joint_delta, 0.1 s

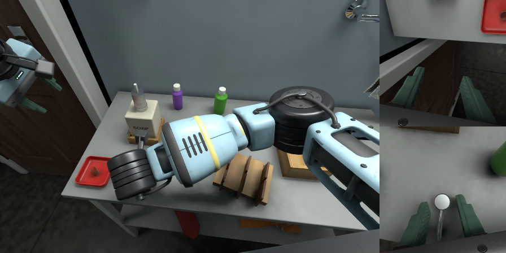R joints 104 2 -101 102 -130 86 99, 439 76 32, 42 4 -90, 11 -99 1, 38. L joints 117 53 -77 108 -105 89 -65, 564 271 235, 39 2 -92, -81 48 -34, 52. Torso joints 402. Base. Head -8 50. Camera 192 -11 523, 64 -9 -77, -14 -99 0

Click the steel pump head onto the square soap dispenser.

R491499492483489486493500 B500500500
